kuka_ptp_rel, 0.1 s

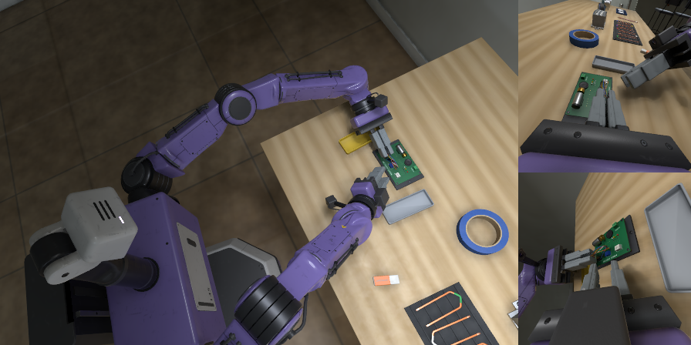R joints 134 -17 21 90 157 -24 -105, 639 91 49, 67 57 -47, 11 -71 -70, 24. L joints 102 22 33 42 55 -86 98, 682 153 45, 10 -90 -42, -99 -11 0, 7. Torso joints 590. Camera 375 -191 1025, -4 39 -92, 94 -31 -17

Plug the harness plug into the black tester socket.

L: PTP_REL {A1 0.06, A2 0.03, A3 -0.02, A4 0.10, A5 -0.02, A6 0.06, A7 -0.04}
L: GRIP(4.4)
